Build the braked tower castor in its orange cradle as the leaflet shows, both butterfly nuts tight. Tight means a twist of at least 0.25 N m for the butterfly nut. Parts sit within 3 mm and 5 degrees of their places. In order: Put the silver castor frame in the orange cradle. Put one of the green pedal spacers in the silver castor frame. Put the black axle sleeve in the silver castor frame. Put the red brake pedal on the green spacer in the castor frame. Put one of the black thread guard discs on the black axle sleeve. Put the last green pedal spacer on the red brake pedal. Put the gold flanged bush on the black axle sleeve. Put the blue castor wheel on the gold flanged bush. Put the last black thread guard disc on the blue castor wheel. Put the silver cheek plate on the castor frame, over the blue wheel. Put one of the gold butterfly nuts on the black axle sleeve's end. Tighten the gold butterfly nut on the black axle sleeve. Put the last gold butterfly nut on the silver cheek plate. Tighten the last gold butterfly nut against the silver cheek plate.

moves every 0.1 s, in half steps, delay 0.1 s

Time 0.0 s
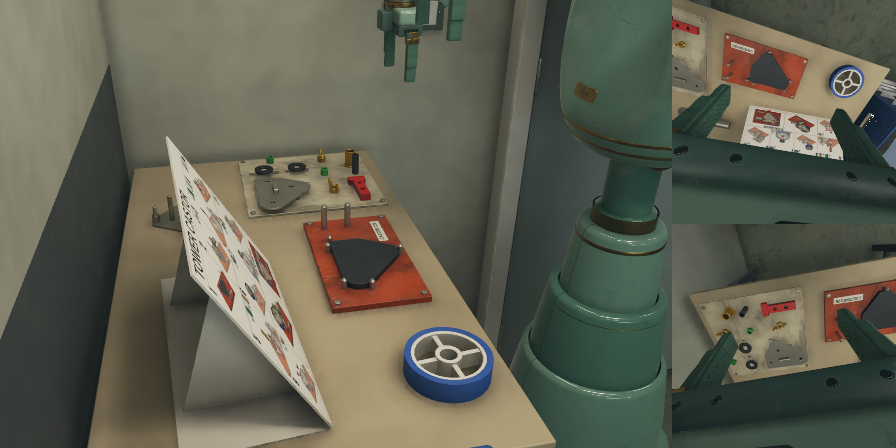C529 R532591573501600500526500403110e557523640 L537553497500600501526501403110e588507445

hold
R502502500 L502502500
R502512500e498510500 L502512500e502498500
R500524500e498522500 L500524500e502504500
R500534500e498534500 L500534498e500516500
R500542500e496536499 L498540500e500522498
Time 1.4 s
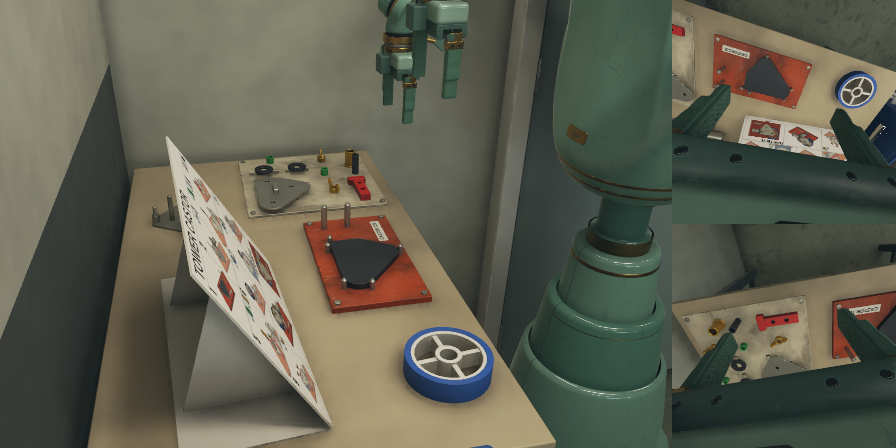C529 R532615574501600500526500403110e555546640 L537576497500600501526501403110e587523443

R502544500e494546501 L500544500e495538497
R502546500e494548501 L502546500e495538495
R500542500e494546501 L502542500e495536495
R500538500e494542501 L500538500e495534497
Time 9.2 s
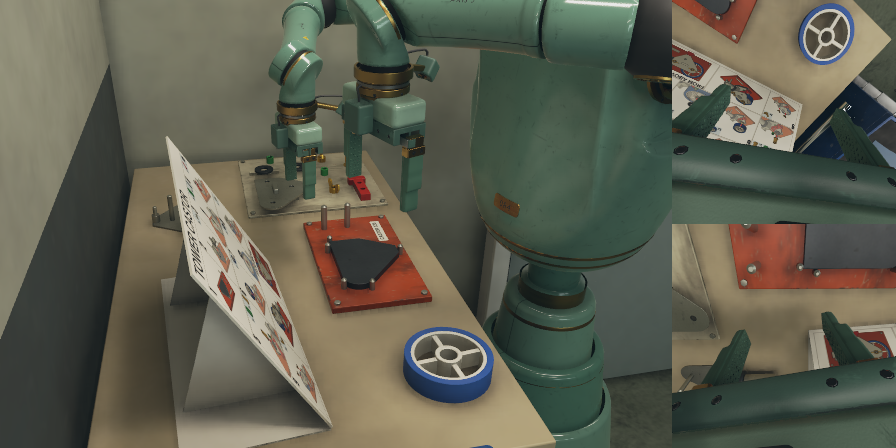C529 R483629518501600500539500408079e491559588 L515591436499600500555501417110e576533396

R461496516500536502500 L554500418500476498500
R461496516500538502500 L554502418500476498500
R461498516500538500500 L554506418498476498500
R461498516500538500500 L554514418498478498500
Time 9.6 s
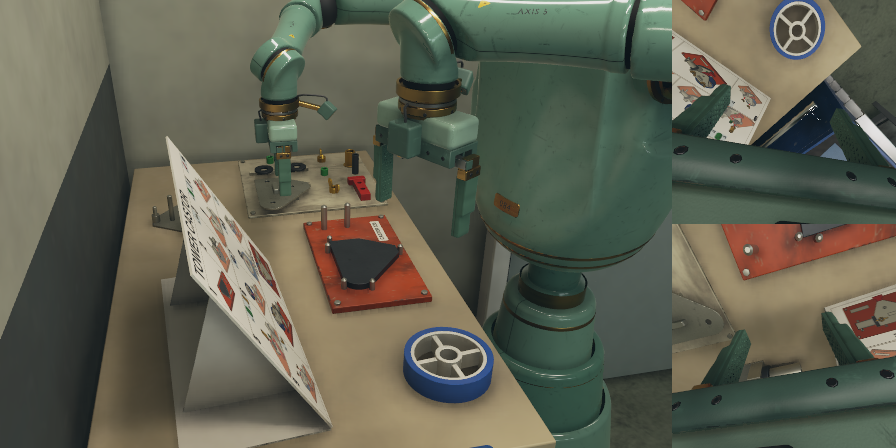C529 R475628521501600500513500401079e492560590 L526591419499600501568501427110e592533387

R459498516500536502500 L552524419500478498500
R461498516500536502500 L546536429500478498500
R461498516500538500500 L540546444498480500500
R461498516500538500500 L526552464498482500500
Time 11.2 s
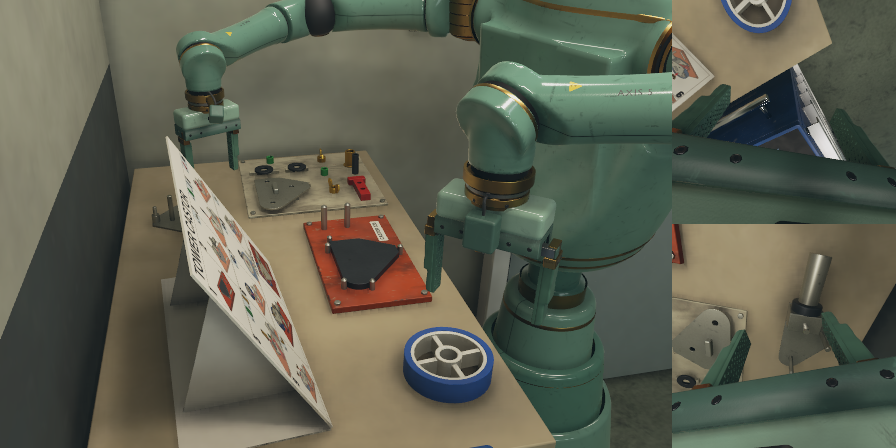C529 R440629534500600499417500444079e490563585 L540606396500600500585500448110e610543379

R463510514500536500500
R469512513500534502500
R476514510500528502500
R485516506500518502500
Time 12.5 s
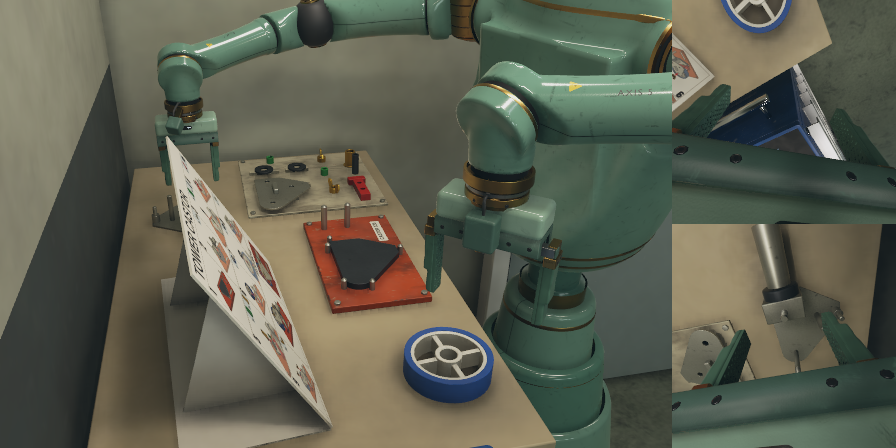C529 R430636538500600500403500478079e489567577 L540605397500600500585500448110e610543379

R500558502
R500558500
R500554500
R502540500
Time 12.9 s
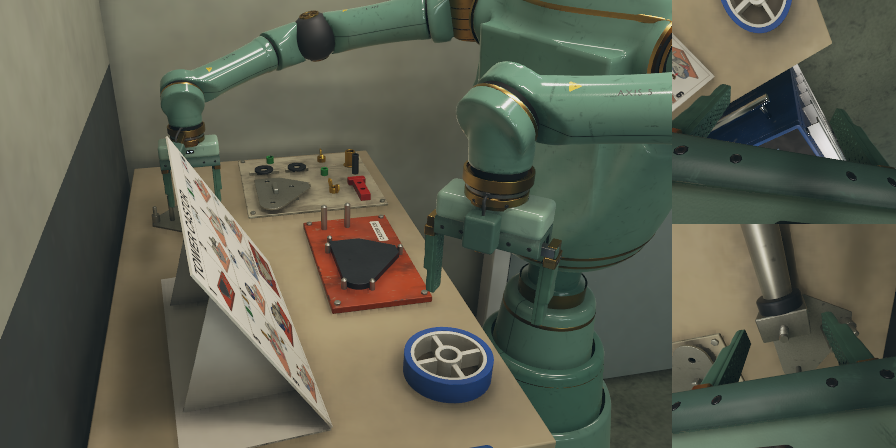C529 R430648538501600500402501478079e489573574 L540605397500600500585500448110e610543379

R502528500
R500514500
hold
hold
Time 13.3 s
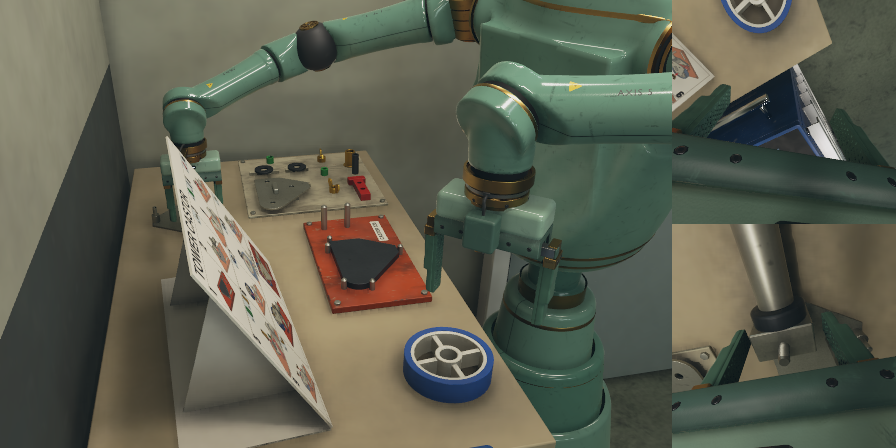C529 R430655538500600500402500478079e490577572 L540605397500600500585500448110e610543379

hold
hold
R502500500502500500460
R502500500502500500460
R500498500500500500460
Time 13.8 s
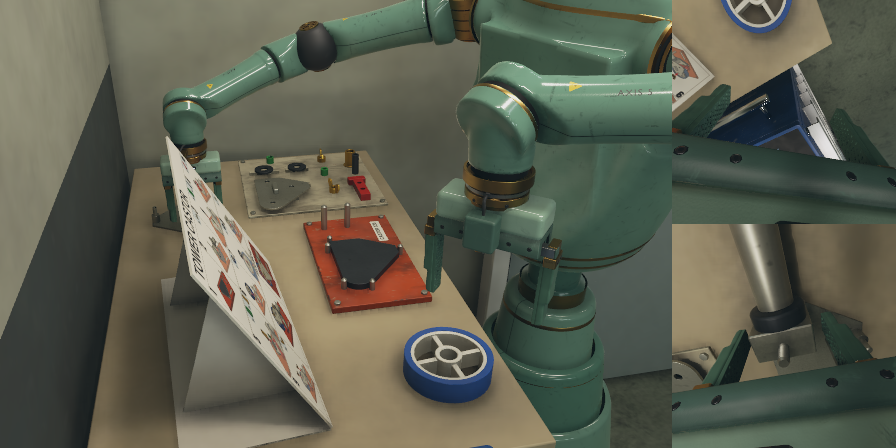C529 R430655538500600501402500478055e490577571 L540605397500600500585500448110e610543379

R500498500500500502490
R500496500500500502490
R500482500500500500490
R500464500
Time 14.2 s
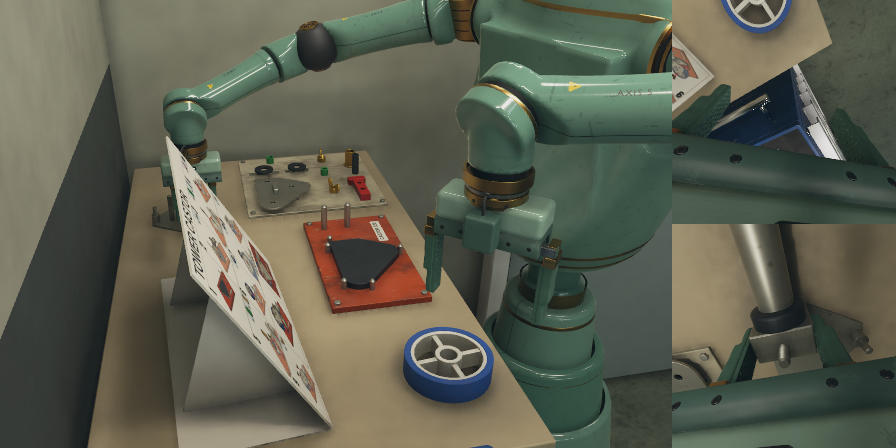C529 R430655538500600501402500478056e490577572 L540606397500600500585500448110e610543379

R500444500
R502434500
R502426500
R500428500
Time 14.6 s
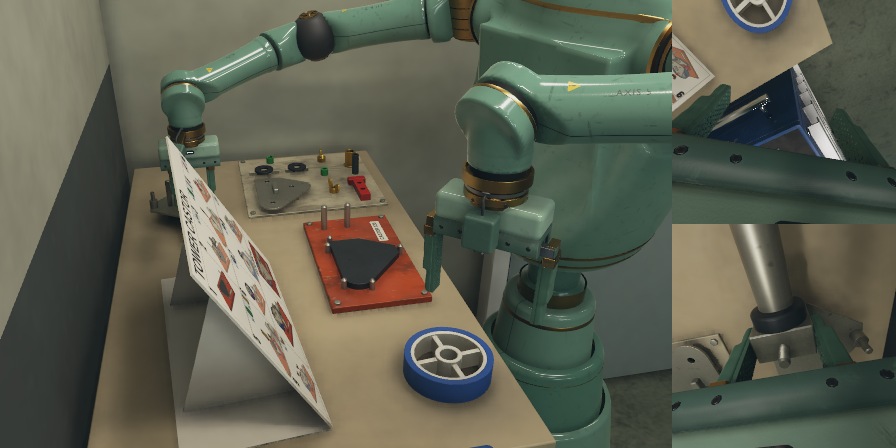C529 R430645538500600501402501478056e489572575 L540605397500600500585500448110e610543379

R500434500
R502446500
R502462500500500502500
hold
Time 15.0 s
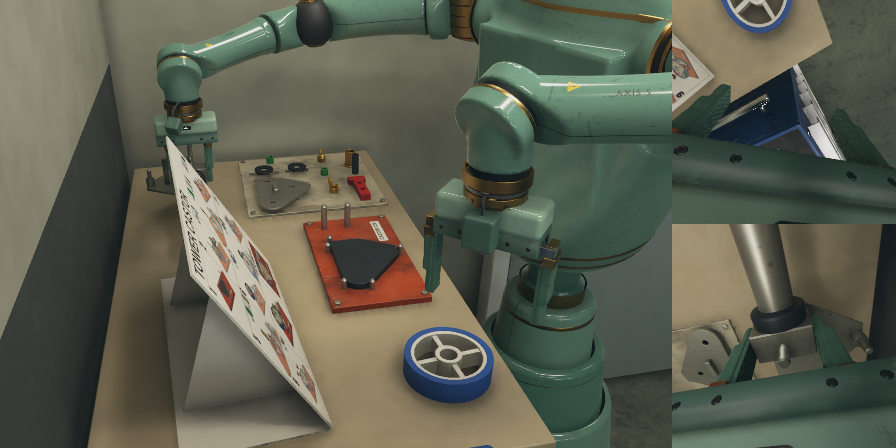C529 R430634538500600501402500478056e489566578 L540605397500600500585500448110e610543379

hold
hold
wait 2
R502488498
hold
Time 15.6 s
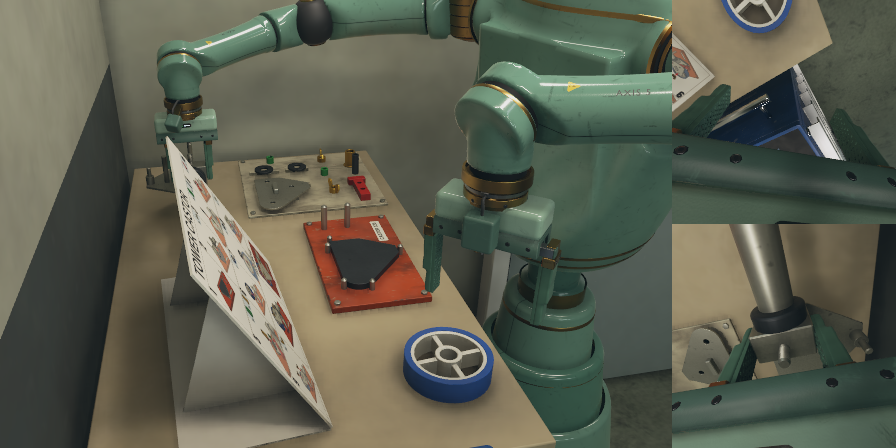C529 R430634538500600500402500478056e489565578 L540606397500600500585500448110e610543379

hold
R504490501
hold
B499501500
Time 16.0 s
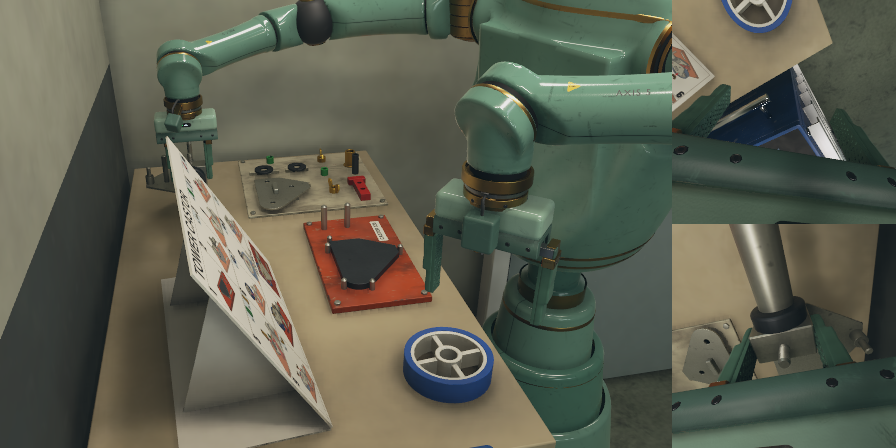C529 R430633538500600500402500478056e489565578 L540606397500600500585500448110e610543379

B493504500
B483511500
B473517501
B469521500
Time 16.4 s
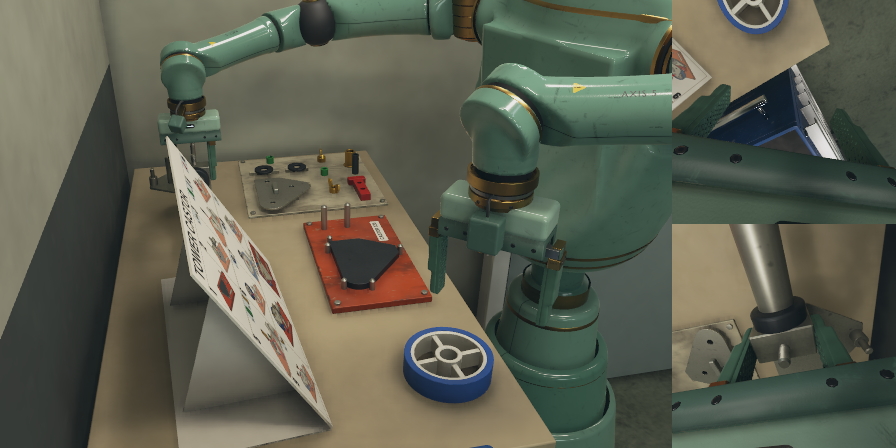C529 R433634538501600500402501478056e493565578 L543606396501600500585499448110e614543379

B472519500
B480513500
hold
hold
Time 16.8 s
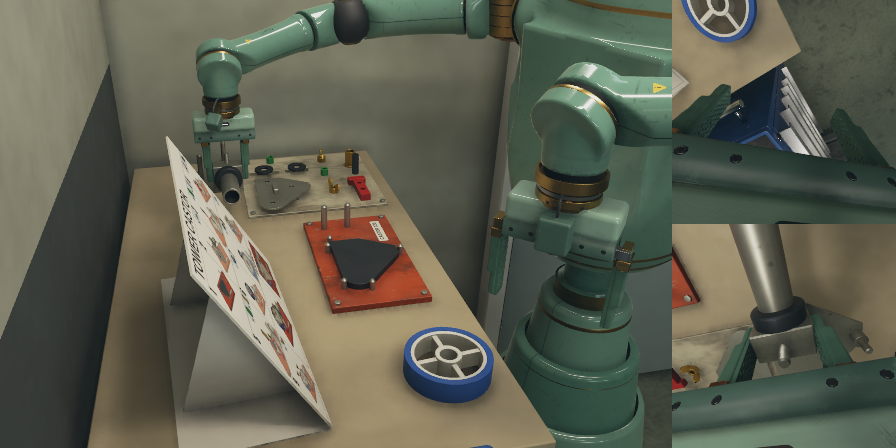C529 R449633536500600500402500478056e507565577 L559605395500600500585500448110e628543377

hold
hold
hold
hold
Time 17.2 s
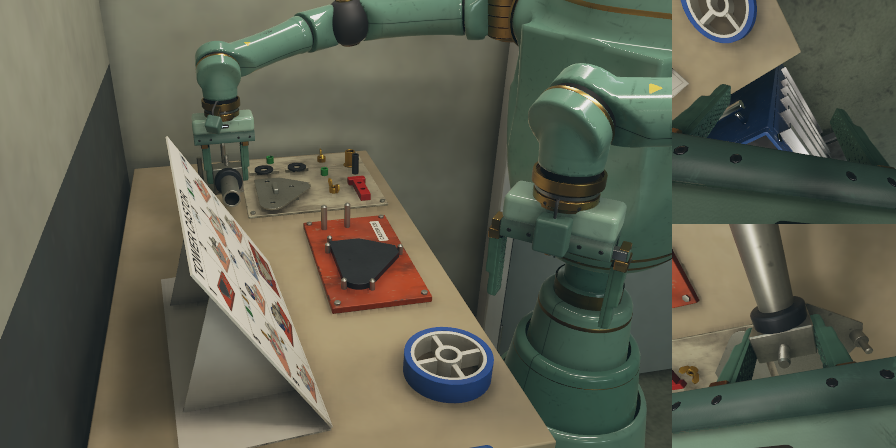C529 R448633536500600500402500478056e506565577 L558606395500600500585500448110e628543377

hold
hold
hold
hold
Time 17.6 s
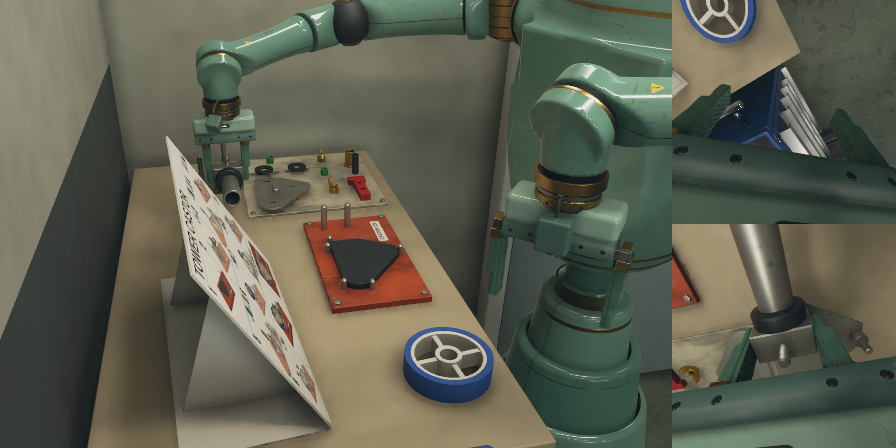C529 R448633537500600500402500478056e506565577 L558606395500600500585500448110e628543377

R512490498500514502500 L499502506500514500460
R521490495500528502500 L495508515500530500460
R532490493500542500500 L490514525500546500460
R538490488500554500500 L487518530500558500479
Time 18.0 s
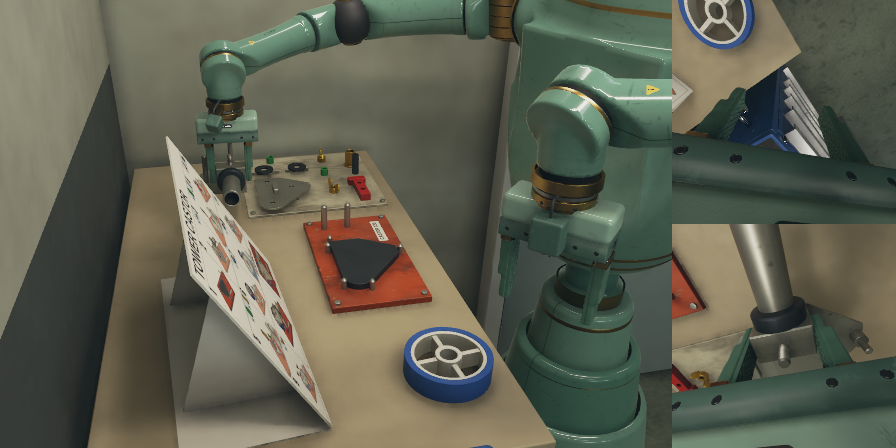C529 R450633536500600500400500492056e507565580 L557607397500600500577500436058e625544378

R545490485500564500500 L484522534502568500500
R547490486500568502500 L484522534502572500500
R549490486500570502500 L484522536500574502500
R549490486500568500500 L484524536500574502500
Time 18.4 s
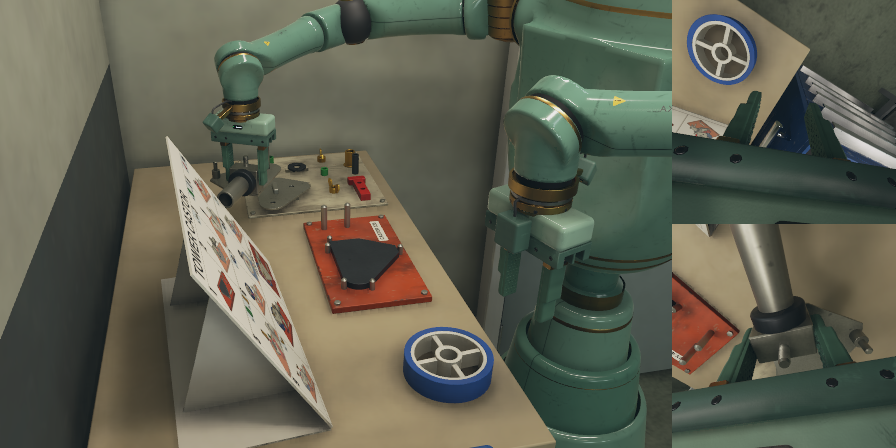C529 R458633533500600500406500533056e509566584 L553611403501600500542500409049e621547378

R547490484500568500500 L484524536502572500500
R548490482500570500500 L484526534502572500500
R548490482500570500500 L484526534500574500500
R547490484500568500500 L484526534500574500500
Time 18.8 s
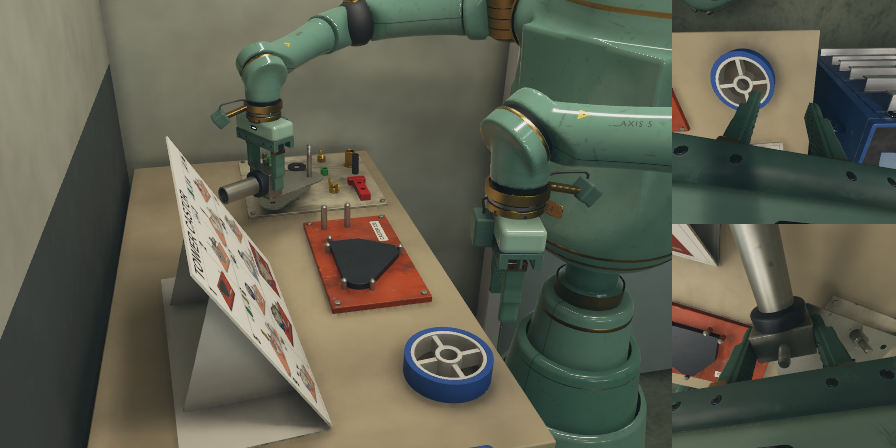C529 R469632529500600500440500580056e511569589 L549617412500600500483500402049e612554380

R548490482500568500500 L484526534500572502500
R548492482500570500500 L487530532502574502500
R546492479500570500500 L487532532502574500500
R546492479500570498500 L487532530500574500500
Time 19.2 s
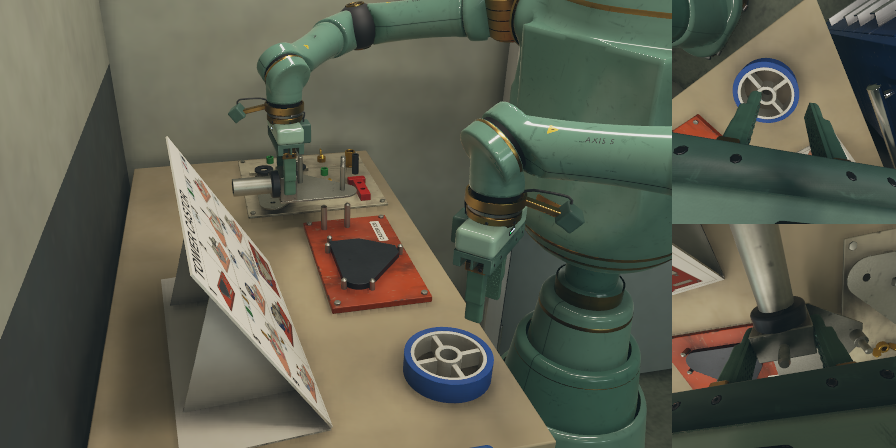C529 R479632525499600500488500599056e512572590 L545624419500600500434500425049e607561383

R546490479500568498500 L487534528500572502500
R546490477500568500500 L487536528500574502500
R547492475500568500500 L490536525500574500500
R547494475500570498500 L490538521500574500500
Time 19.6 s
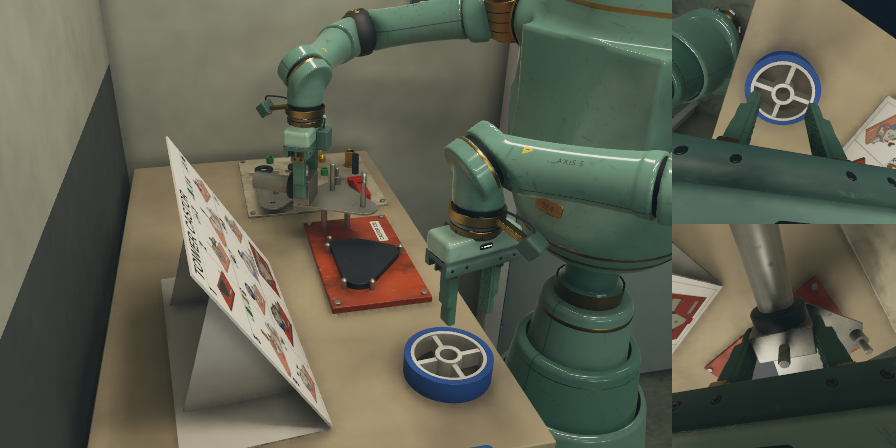C529 R487632521498600500533501594056e512574589 L542630424500600500407500464049e603567386

R544494477500570498500 L493540519502572500500
R545494475500570498500 L495542515502572500500
R543496475498568500500 L498538510500564502500
R541498474498564500500 L499534506500554502500
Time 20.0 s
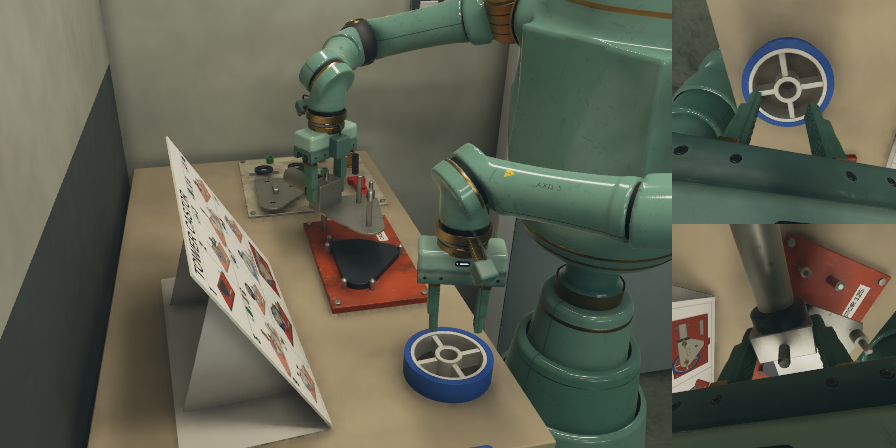C529 R497632515499600501580501560056e512580585 L540640428501600500403501523049e600577390

R534500479500556498500 L499528504500540502500
R527504482501546496500e498512486 L502520502500526502500
R516508488498530498500e499506494 L502510500
R509510495498516500500e502506498 L502502500500502500500
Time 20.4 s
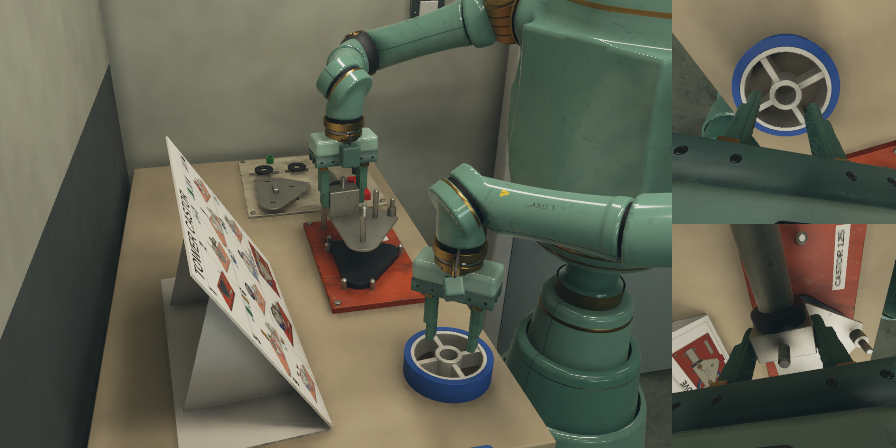C529 R504635511499600501597500525056e512584582 L539646429500600500412500547049e600580391

R504506501e502504500
Re502502502
R502494500
hold
